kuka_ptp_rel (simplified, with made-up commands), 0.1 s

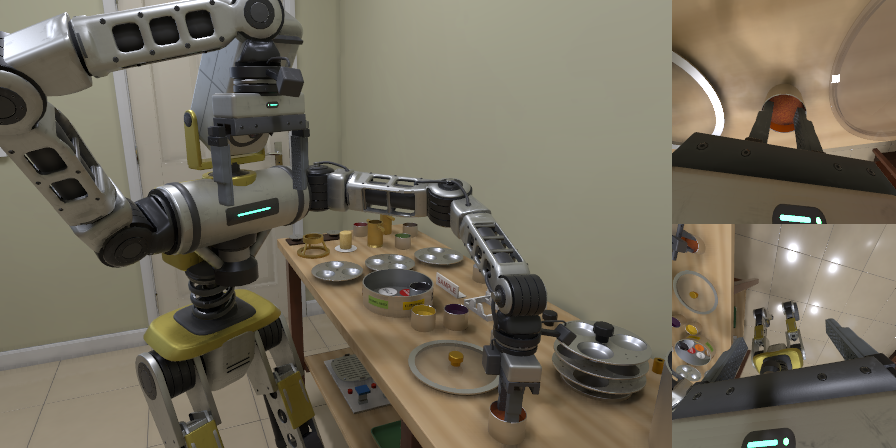R joints 153 33 -109 98 -37 101 -118, 317 -126 433, 0 0 -100, 0 -100 0, 110. L joints 89 24 -107 66 -83 74 -100, 553 163 44, 0 0 -100, 64 -77 0, 30. Torso joints 387. Base. Camera 803 -492 557, -67 69 -28, 72 69 -2

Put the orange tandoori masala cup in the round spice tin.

L: PTP_REL {A1 0.12, A2 0.05, A3 0.03, A4 0.09, A5 0.04, A6 0.11, A7 0.03}
L: GRIP(33.6)
